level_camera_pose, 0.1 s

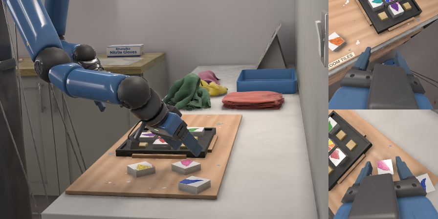R 36 384 1292, 53 74 42, 63 0 -78, 70. L -195 361 1752, 44 72 -54, -77 0 -63, 70. Base. Camera 459, -1 22 98, 100 5 0
R509596573553574542563500422070 L451590688544572446423500437070 B500500500

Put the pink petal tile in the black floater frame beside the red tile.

hold
